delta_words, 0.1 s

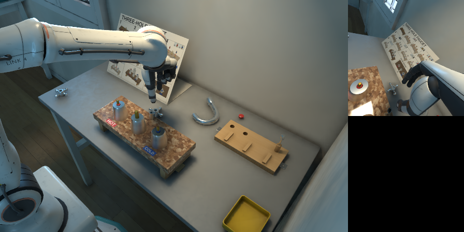R -76 602 745, -1 100 -2, 9 2 100, 53, tips 21 29 177, 34 103 178, 8 103 178, -14 57 94, -30 56 85. Base. Camera 777, 0 70 71, 100 1 0

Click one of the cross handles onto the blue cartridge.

R left 5 down 27 away 45 tipaway 1 ccw 4 close 1t500500500m500500500r500500499l500500500 B500500500
